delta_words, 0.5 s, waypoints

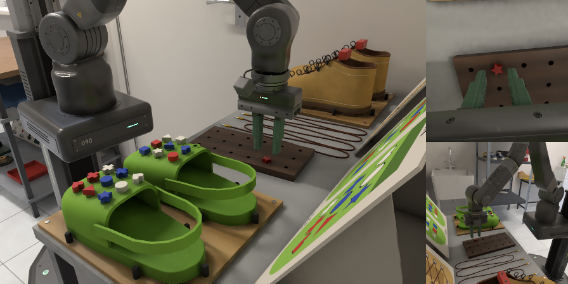R 97 321 618, 0 100 0, -84 0 55, 29. Camera 365, -2 45 89, 100 4 0

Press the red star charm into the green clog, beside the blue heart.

R down 24
